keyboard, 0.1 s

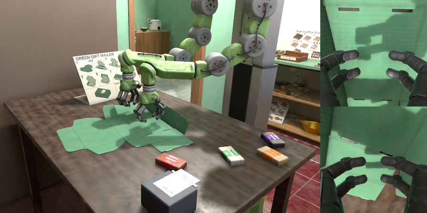R -158 497 1330, 2 100 -2, -61 -1 -80, 24, tips 19 -20 131, 18 19 131, -18 20 130, -18 -20 130. L -43 514 1178, 1 100 0, -86 1 -50, 48, tips 18 32 131, 18 -32 131, -18 -32 131, -18 32 131. Base. Camera 544, 1 35 94, 100 -2 0

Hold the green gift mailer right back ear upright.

R> a2 w4 k2 e11 l1 L> f8 x1
